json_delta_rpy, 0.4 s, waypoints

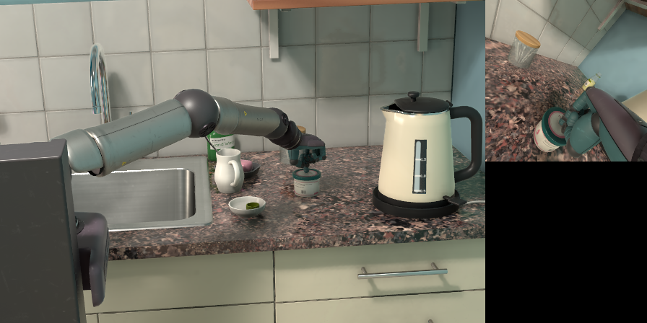R 641 -602 254, 22 -17 -96, 61 -74 27, 0, tips 21 44 80, 17 46 124, 6 43 74, -10 40 66, -23 39 60. Camera -1260 -211 920, 94 -11 -31, -13 -99 -3

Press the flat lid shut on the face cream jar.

{"arm": {"position": {"x": -2.2, "y": 2.3, "z": -18.9}, "rotation": {"roll": 0.5, "pitch": 0.9, "yaw": 0.0}, "thumb": {"thumb_x": 0.8, "thumb_y": 0.2, "thumb_z": 0.2}, "index": {"index_x": -0.6, "index_y": 2.7, "index_z": 0.6}, "middle": {"middle_x": -0.1, "middle_y": -0.4, "middle_z": 0.0}, "ring": {"ring_x": 0.0, "ring_y": 0.0, "ring_z": -0.1}, "little": {"little_x": 0.0, "little_y": 0.0, "little_z": -0.1}}}
